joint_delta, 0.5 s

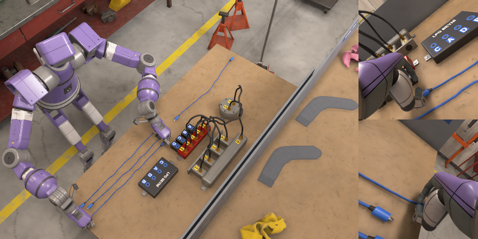R joints 63 54 -37 73 57 -52 8, 597 -414 3, 0 0 -100, 100 0 0, 0, tips 17 37 106, 19 53 107, 7 44 63, -10 42 56. L joints 86 36 -71 94 38 -70 55, 599 124 45, 0 0 -100, -100 3 0, 8, tips 18 -30 105, 18 -63 107, 6 -44 73, -10 -40 66. Torso joints 444. Base. Camera 1274 -490 1639, -36 41 -84, 77 64 -3

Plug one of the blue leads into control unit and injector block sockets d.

R501499500497501500498500t502510495i502491494m500500500r500500500 L460480477461459556509493t500495501i500508502m499500501r500501500 B500500500
